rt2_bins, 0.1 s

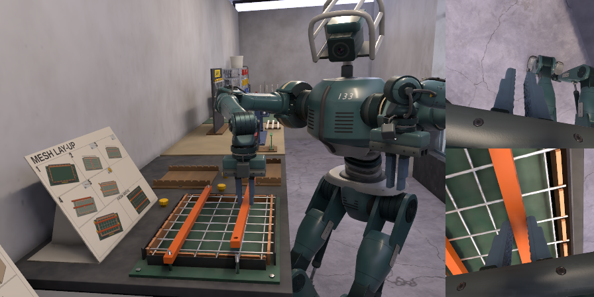R 507 26 84, -1 -1 -100, -70 72 0, 20. L 328 340 164, 0 0 -100, 0 -100 0, 13. Base. Camera 1089 728 436, -58 -79 -22, -80 60 -5

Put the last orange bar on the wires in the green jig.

0 129 129 125 125 131 128 255 128 128 128 128 128 128 225 128 128 128
